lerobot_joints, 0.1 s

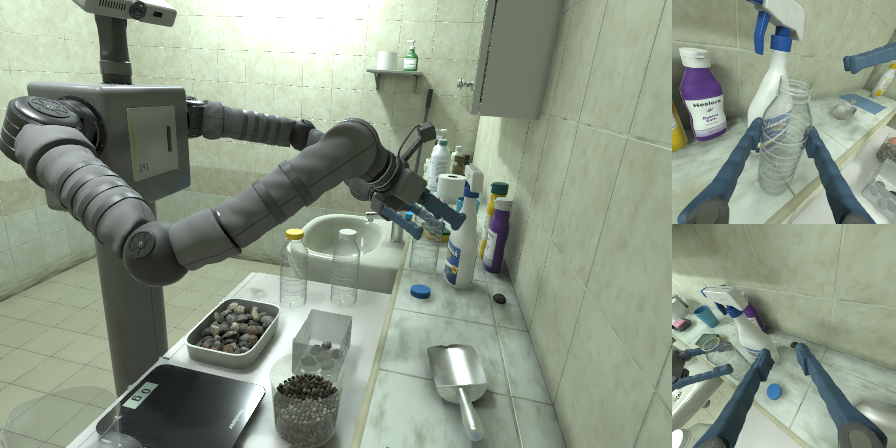R joints 61 23 -32 80 -145 76 -24, 785 -117 207, 68 53 -51, 58 -81 -7, 38. L joints 81 40 -99 85 -34 -5 -58, 761 83 108, 72 -65 -23, -67 -74 1, 61. Camera 724 -891 430, -18 93 -32, 98 21 6
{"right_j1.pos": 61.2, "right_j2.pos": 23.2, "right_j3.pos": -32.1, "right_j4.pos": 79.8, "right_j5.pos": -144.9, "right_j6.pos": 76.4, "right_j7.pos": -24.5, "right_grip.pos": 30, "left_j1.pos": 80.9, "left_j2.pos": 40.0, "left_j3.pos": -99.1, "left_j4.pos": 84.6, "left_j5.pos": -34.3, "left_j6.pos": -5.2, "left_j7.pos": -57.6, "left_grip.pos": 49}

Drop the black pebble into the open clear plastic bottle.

{"right_j1.pos": 62.4, "right_j2.pos": 15.5, "right_j3.pos": -36.8, "right_j4.pos": 66.1, "right_j5.pos": -150.4, "right_j6.pos": 62.8, "right_j7.pos": -17.9, "right_grip.pos": 30, "left_j1.pos": 80.8, "left_j2.pos": 39.9, "left_j3.pos": -99.1, "left_j4.pos": 84.6, "left_j5.pos": -34.3, "left_j6.pos": -5.2, "left_j7.pos": -57.6, "left_grip.pos": 46}
